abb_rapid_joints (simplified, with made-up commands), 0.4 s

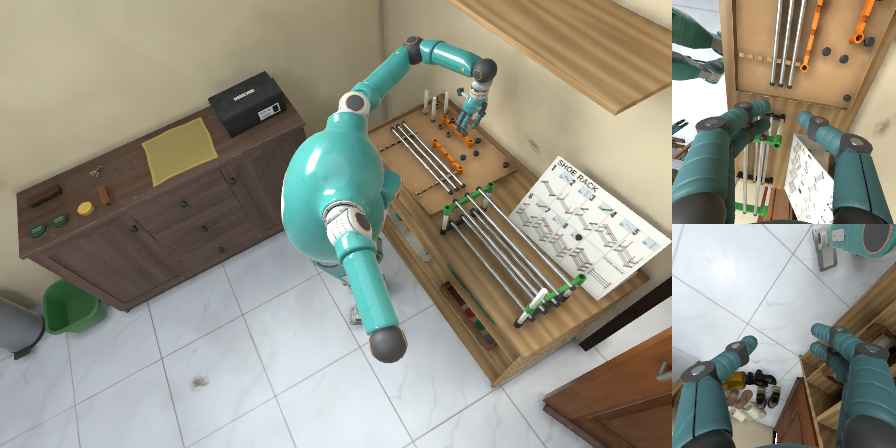R joints 51 86 -118 124 13 -34 26, 124 -393 636, -1 2 -100, 34 94 2, 59, tips 0 -39 145, 12 37 146, -12 37 146. L joints 92 73 -60 103 -75 100 89, 449 246 1042, -8 -4 -100, 81 58 -9, 30, tips 0 24 145, 12 -23 147, -12 -23 147. Torso joints 464. Base. Camera 156 -817 2115, -14 53 -84, 99 4 -14
T_ROB_R: MoveAbsJ [50.7,85.5,-117.8,124.1,13.4,-34.4,25.8], v10, fine, tool0;
T_ROB_R: g_MoveTo 59.1;
T_ROB_R: Set_thumb [0.0,-38.7,145.3];
T_ROB_R: Set_index [11.5,37.5,146.3];
T_ROB_R: Set_middle [-11.5,37.5,146.3];
T_ROB_L: MoveAbsJ [92.2,72.7,-59.7,102.8,-75.0,100.2,88.6], v10, fine, tool0;
T_ROB_L: g_MoveTo 29.6;
T_ROB_L: Set_thumb [0.0,23.9,145.4];
T_ROB_L: Set_index [11.5,-22.8,146.7];
T_ROB_L: Set_middle [-11.5,-22.9,146.6];
Set_torso [463.8];
Set_base [0.0,0.0,0.0];

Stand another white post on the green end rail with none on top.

T_ROB_R: g_MoveTo 59.7;
T_ROB_R: Set_thumb [0.0,-39.0,145.3];
T_ROB_R: Set_index [11.5,37.8,146.3];
T_ROB_R: Set_middle [-11.5,37.8,146.3];
T_ROB_L: MoveAbsJ [82.7,84.9,-58.7,104.7,-76.2,95.5,74.7], v300, fine, tool0;
T_ROB_L: g_MoveTo 29.8;
T_ROB_L: Set_thumb [0.0,24.4,145.4];
T_ROB_L: Set_index [11.5,-23.4,146.6];
T_ROB_L: Set_middle [-11.5,-23.3,146.6];
Set_base [0.1,0.0,0.0];
